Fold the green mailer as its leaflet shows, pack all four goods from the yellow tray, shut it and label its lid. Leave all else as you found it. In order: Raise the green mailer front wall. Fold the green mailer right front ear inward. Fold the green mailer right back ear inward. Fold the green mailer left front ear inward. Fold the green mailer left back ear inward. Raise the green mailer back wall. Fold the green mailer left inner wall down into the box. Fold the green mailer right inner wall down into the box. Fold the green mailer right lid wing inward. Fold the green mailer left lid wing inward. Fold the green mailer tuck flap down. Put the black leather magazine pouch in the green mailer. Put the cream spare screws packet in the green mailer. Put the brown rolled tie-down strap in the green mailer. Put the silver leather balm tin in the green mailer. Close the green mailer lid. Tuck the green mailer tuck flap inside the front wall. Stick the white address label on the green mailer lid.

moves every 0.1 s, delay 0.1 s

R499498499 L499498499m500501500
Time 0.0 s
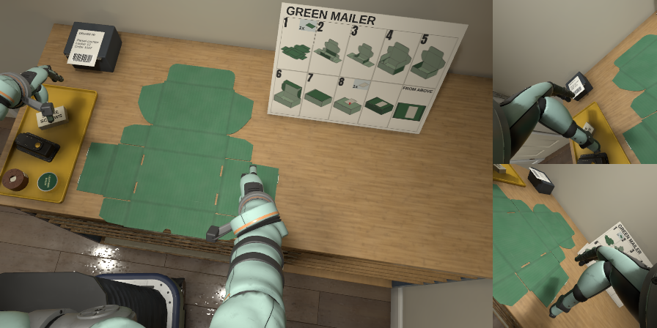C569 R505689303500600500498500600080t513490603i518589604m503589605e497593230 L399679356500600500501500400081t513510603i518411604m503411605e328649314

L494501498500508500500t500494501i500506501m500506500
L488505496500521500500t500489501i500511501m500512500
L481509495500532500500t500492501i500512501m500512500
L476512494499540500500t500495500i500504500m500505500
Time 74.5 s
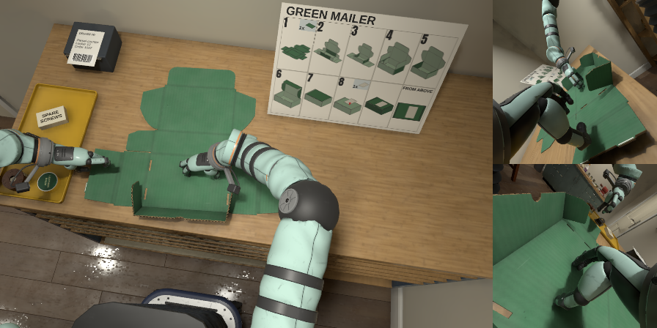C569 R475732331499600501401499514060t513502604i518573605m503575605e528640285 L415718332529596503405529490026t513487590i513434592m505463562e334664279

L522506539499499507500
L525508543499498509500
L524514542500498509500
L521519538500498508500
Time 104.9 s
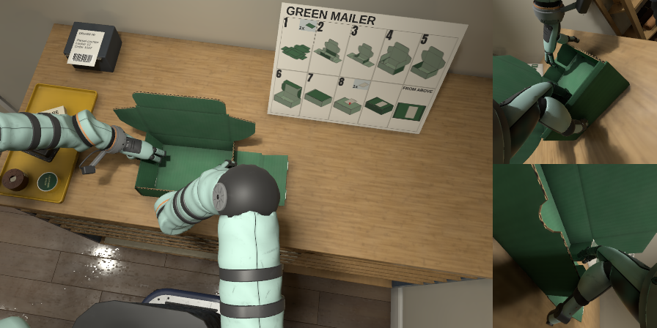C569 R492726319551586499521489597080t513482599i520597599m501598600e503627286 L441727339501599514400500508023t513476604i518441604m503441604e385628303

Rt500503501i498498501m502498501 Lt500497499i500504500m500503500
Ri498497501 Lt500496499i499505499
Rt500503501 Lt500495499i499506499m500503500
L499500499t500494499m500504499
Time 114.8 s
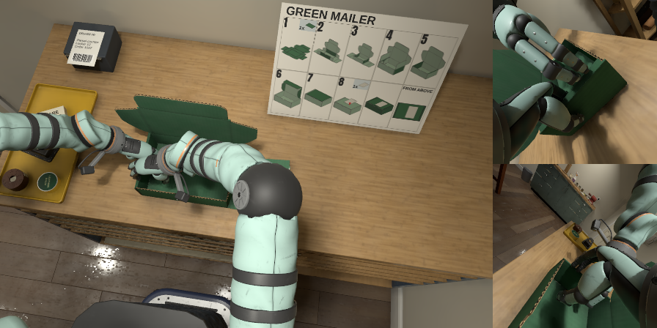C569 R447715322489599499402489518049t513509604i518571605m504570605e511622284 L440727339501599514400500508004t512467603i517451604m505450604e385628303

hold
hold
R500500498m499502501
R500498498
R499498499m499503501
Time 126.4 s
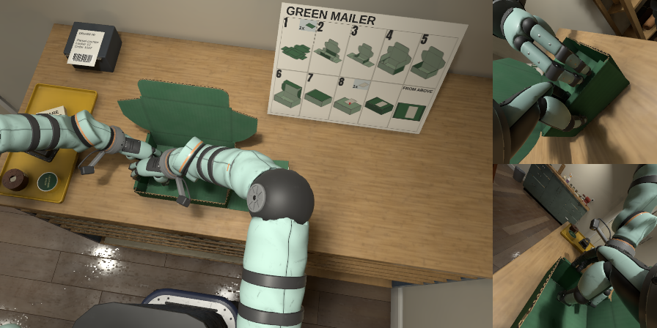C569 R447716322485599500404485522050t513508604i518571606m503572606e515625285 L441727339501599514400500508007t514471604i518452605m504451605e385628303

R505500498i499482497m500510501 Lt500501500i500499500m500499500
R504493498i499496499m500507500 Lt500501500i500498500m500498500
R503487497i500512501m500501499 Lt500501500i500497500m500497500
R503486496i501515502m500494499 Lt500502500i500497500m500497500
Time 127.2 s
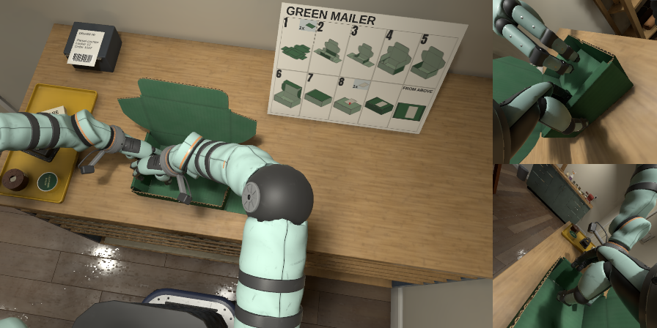C569 R450711321489599499403489521050t513508604i518570605m503572606e514618283 L440727340501599514400500508022t514478605i518444605m504443605e385628303

Lt499500500i500500501m500498501
Lt500497500i499500500m500498500
L500499498t501490498i499505499m500502500
L500499497t501485496i499509498m500505499
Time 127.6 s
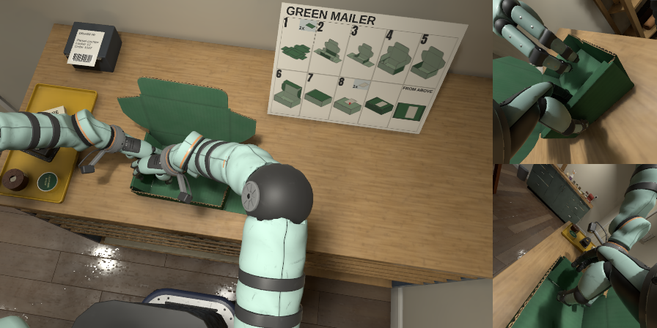C569 R450711321489599498403490521050t513508604i518570605m503571605e514618283 L440727340501599514400500508023t513477604i517442605m504440605e385628303

Lt501485496i500509498m500506499
Lt501490497i500508498
Lt500495499i500505499
Lt500498499i500503499m500502499
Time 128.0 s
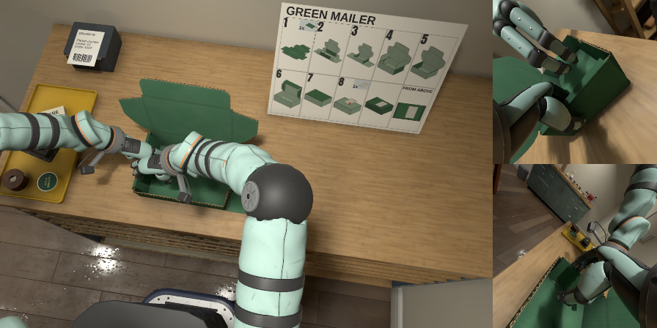C569 R450711321489599498403490521050t513508604i518570605m503571605e514618283 L440727339501599514400500508015t513472603i517445605m504443605e385628303

R507496497 Lt500501500i500501500m500501500
R520490495501501500500 Lt500501500i500501500
R531487494502507498500 Li500499500
R537489492504520493500 L501498498t500500501m500500499
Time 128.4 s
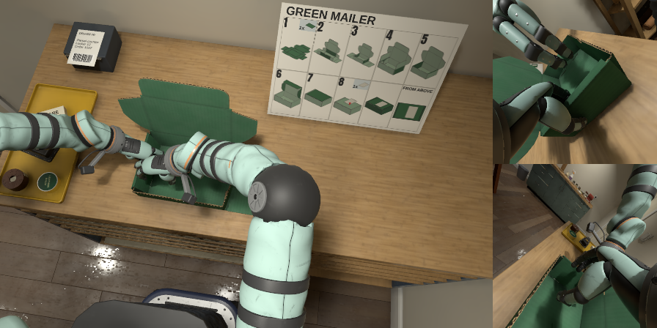C569 R458708320490600501404490526050t513508604i518570605m503571605e521614280 L440727339501599514400500508019t513475604i518444605m504443605e385628303

R535492491507531490500
R529497491508536489500
R524500493508539488500e513504497 Lt500499499m500500501
R522501495508539487500e490499503 Lt500499499
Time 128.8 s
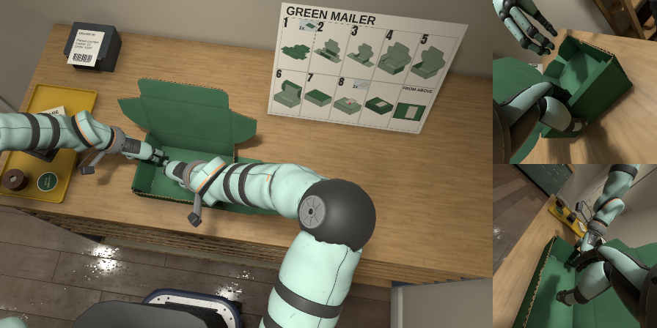C569 R471707317506599511424498565050t513508604i518570605m503571605e533612275 L441727339501599514400500508021t513476605i518443605m504442605e385628303

R520500496509539487500e473494507
R519500496509540487500e458494510
R519501495509539487500e448493509
R520501496509539487500 Lm500501499
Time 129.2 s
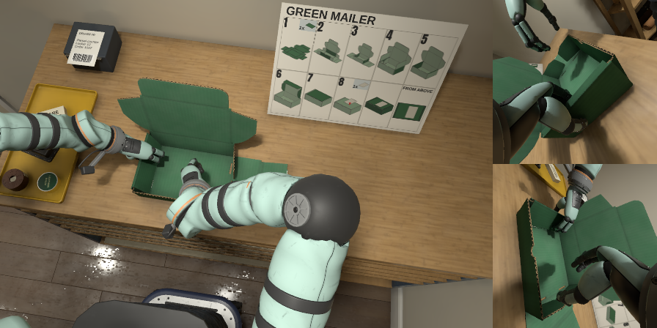C569 R482707315534593510482496598050t513508604i518570605m503571605e517609278 L441727339501599514400500508021t513476604i518443605m504442606e385628303

R519501497509537487500
R516500497508533488500
R512500497506524492500 Lt500496500i500502500m500501500
R505499498503512496500 Lt500495499i500503499m500502499
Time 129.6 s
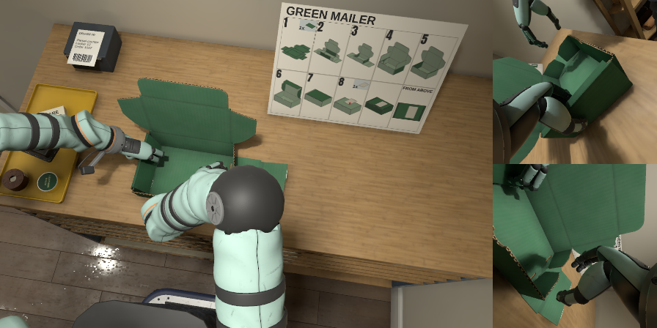C569 R490708314551586499527484595050t513508604i518570605m503571605e498609279 L440727339501599514400500508021t513476604i518443605m504442605e385628303

R501499499
Lt500497500i500502500
Lt500498500i500501500m500501500
Lt500499499i500500501
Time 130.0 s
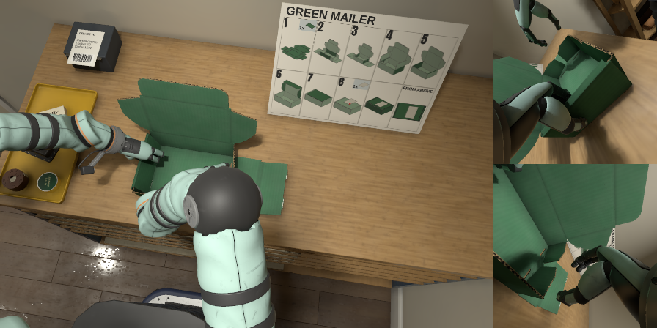C569 R490708314552585498530483594050t513508604i518570605m503571605e496610279 L440727339501599514400500508019t512475605i518443605m504443605e385628303

Lt500499499
Rt500496500i500506499m500501500
Rt500484499i500519496m500512499 Li500501499
Rt498471493i500531490m500522496
Rt498468487i500532486m500530490
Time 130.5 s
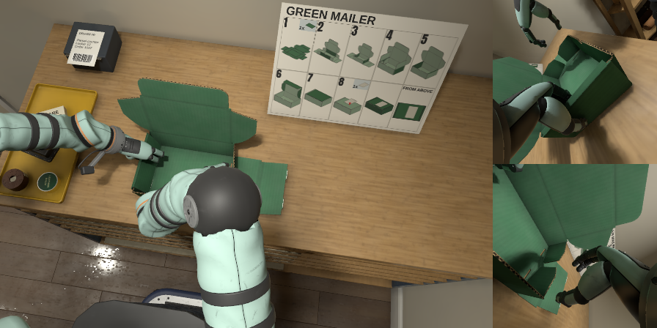C569 R490708314552585498530483594068t513499604i518583603m503578605e496610279 L440727339501599514400500508020t512475604i518443605m504443605e385628303

Rt500475486i500522488m500526489
Rt501487490m501517491
Rt502495495m501510494
Rt501498497 Lt501499500
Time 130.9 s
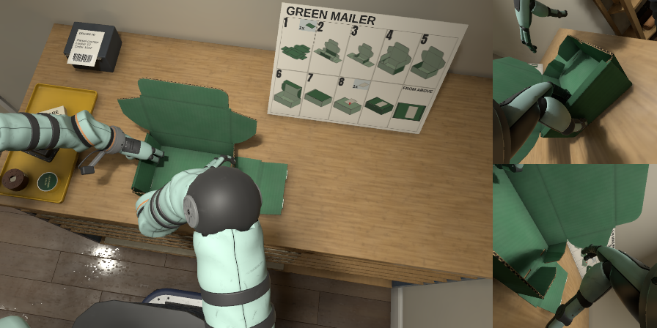C569 R490708314552585498530483594080t512469590i518610590m504608593e496610279 L440727339501599514400500508020t512476604i518443605m504443605e385628303

R501499499t500501501i500497502m500497502 Lt501498500
R501505502497501501500t500507506i500491507m500490507 Lt501497500i500502500
R501513505493502502500t500512509i500488510m500488509
R502516507492502503500i500492506m500495504 Lt500498500i500501500
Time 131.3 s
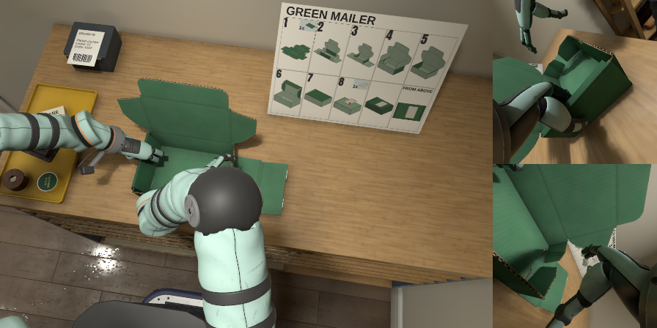C569 R490710315551586495531487594080t513473593i518605594m504604596e498613280 L440727339501599514400500508020t513475604i518443605m504443605e385628303

R502516507493502503500i500494504m500496503
R501514506494501502500t500502501i500493503m500497501 Lt500499500
R501512504495500502500t500493495i500499500m500498501 Li500499500
R501509501496500502500t500498499
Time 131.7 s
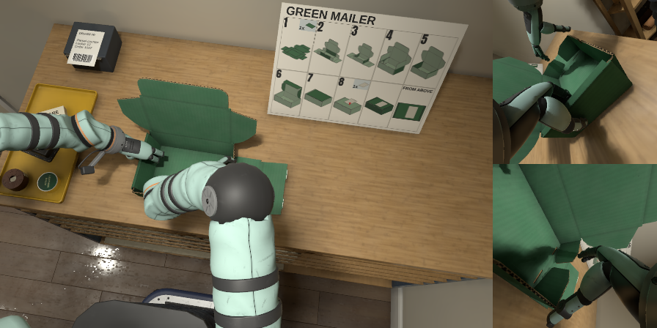C569 R491718318548586483534500594080t513480598i518595601m504598600e502619283 L440727339501599514400500508020t513476605i518443605m504443605e385627303

R501506500496500502500t500501501i500502499 Lm499500500
R500505499497499501500t500503502 Lt500499500
R500506499498499501500t500507503i500496502m501497501 L500499499
R500506499502499500500t500513504i499490504m501493502 Lm501501500
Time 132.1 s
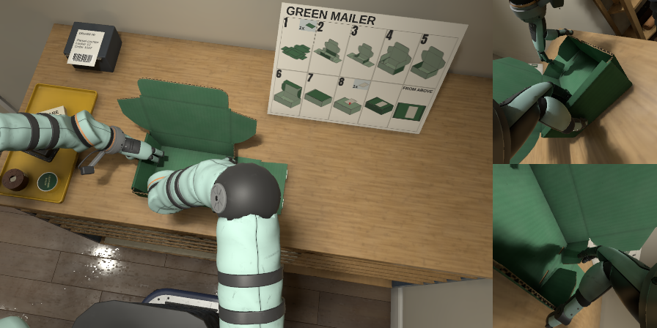C569 R491720318546586480533504594080t513480598i519598599m502598600e504622284 L440727339501599514400500508021t513476605i518442605m503442605e385628303

R500507499507499498500
R500507499510500497500
R500506499510500497500t502502501i499499500m502499501e489510502
R501505499506500498500t503498500i499501500e497511503
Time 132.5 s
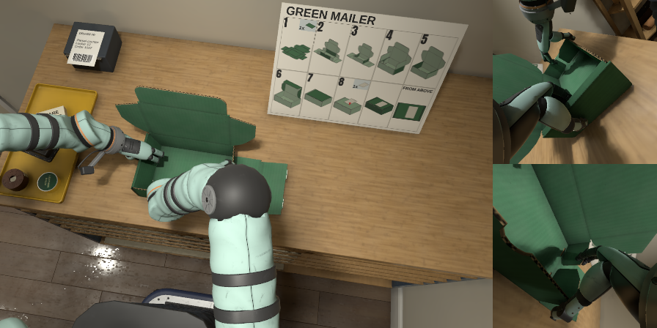C569 R490723318550586491532491594080t508488600i519589603m501593602e499624285 L440727339501599514400500508021t513476605i518442605m504442605e385628303

Rt504498500i499502499m502500501
R502501500501500499500i499502500m502499501
R501501500t503498500 Lt500500499
Rt503498500i499502500
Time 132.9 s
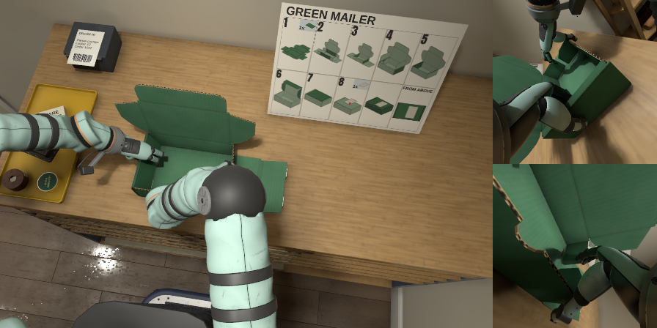C569 R490723318550586493532489594080t510485600i519590603m501595602e498625285 L440727339501599514400500508021t512476605i518442605m504442605e385628303

Ri499502499
Rt503498500i499503499m502499501 Lt501496500i500502500
R501502500499500500500 L500499501500502500500t502484495i500510497m500505498
R501502501t503499499 L498499502500504500500t504471488i499519494m500510497
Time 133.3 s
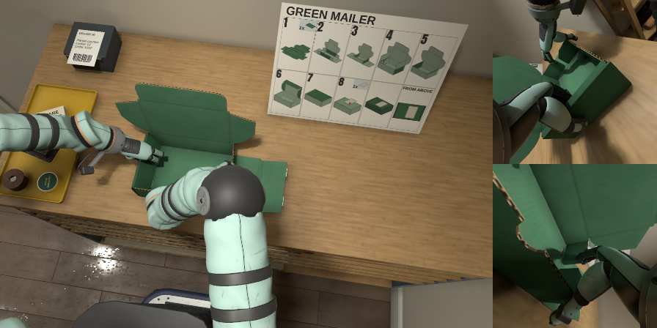C569 R490724318550586493531489594080t510482600i519593602m501596602e499625285 L440727339502599514401500510013t513472603i518447604m504445604e385628303

R501503501499500500500 L498499502500505500500t505463479i499525489m500514494
R501502500498499500500 L499498502500506500500t504471483i499519491m500510496e500505501
L500498501t504472484i500521490m500510496
Rt501499500 Li499522489
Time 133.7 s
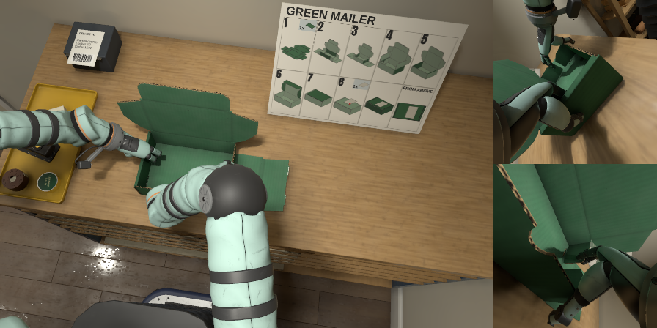C569 R490724319550586492531491595080t512482599i519594602m500596602e499625285 L439727341503599514401500516003t514465602i518449604m504449603e385629303

R501501499 Lt504472483i498523489m500511496
Lt504471482m501512495
hold
hold
hold
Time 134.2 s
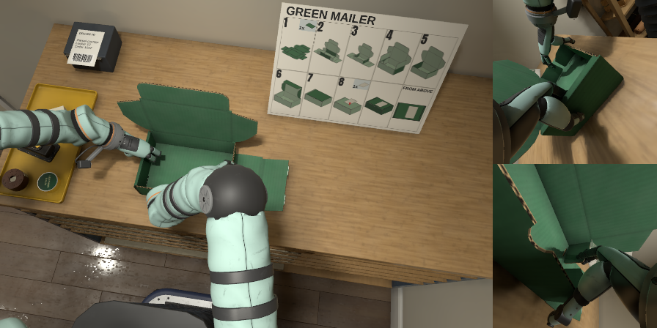C569 R490724319550586492531491595080t512481599i519594602m500596602e499625285 L439727341503599514401500516003t514465602i519450604m505450604e385629303

hold
R501485499 L500499499
R500470499499498501500 L500500499e497505501
R492466499497486505500i499503498m502503498
R485471498495473509500
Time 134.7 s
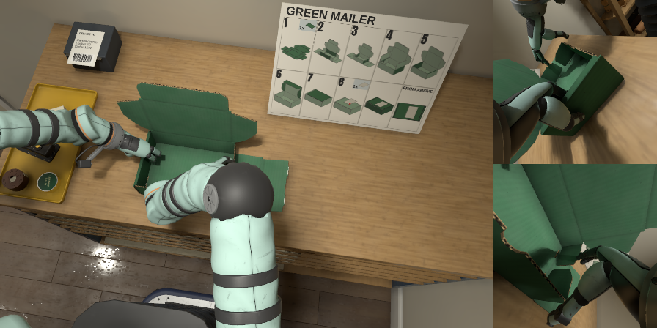C569 R488713319546588497516495599080t513481599i517595601m503596602e504617283 L439727341503599514401500516003t514465602i519450604m505450604e383630303

R505507498501507498500i500503498m500503498 L501498498
hold
hold
hold
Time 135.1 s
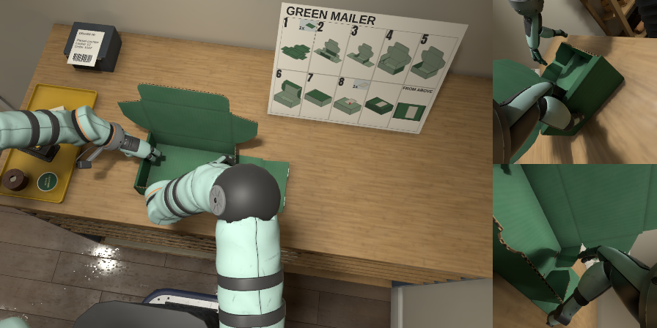C569 R490717319549587493528493596080t513481599i517597600m503598601e503619283 L439727341503599514401500516003t514465602i519450604m505450604e384630303

hold
R494492497499487504500 Lm499512493
R487486498496475508500
R484483498494468510500
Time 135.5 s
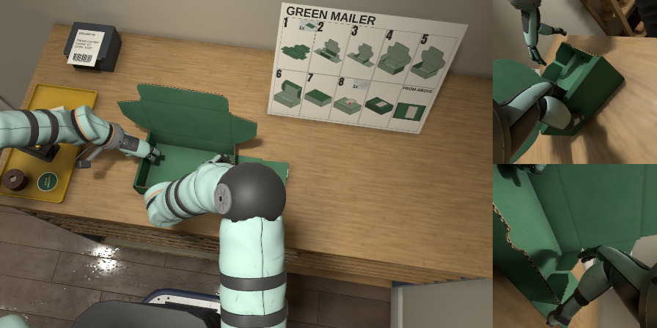C569 R486714319545589499509496599080t513481599i518597600m503598601e509616282 L439727341503599514401500516003t513466602i519451604m503450604e383630303

R482482498494462512500e553492489
R481486499493460514500e553500488
R480491500493460514500e548507489
R480494500493460514500e535508491
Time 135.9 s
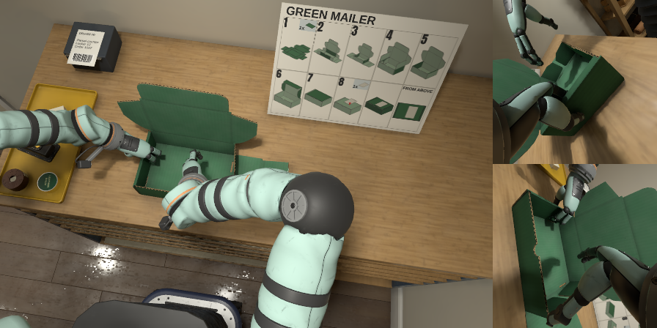C569 R477708319524596510452503588080t513481599i518597600m503598601e530615277 L439727341502599514401500516003t513466602i519451604m503450603e383630303

R480495500492460513500e514500494
R480496500492460514500e484484498
R479494503493462515500
R481492503494466512500
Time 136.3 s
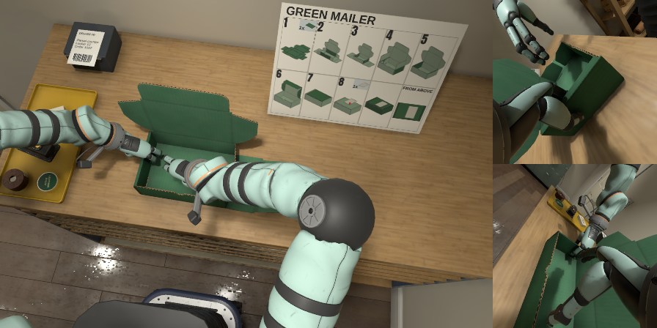C569 R466707320497600505408495539080t513481599i518597600m503598601e525609276 L440727341502599514401500516003t513466602i519451604m503450603e383630303

R485494501495471510500e473505509 L499499498
R492497500496482506500e493512508 Lt504471482m501512493
hold
R501499498
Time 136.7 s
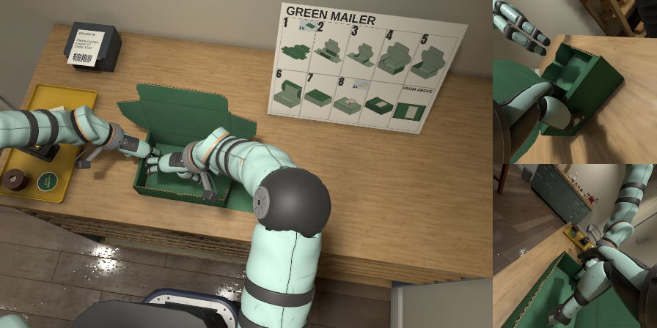C569 R463706320489599499402490518080t513481599i518597600m503598601e518610278 L439727341503599514401500516003t513466602i519451604m504450603e383630303

hold
hold
hold
hold
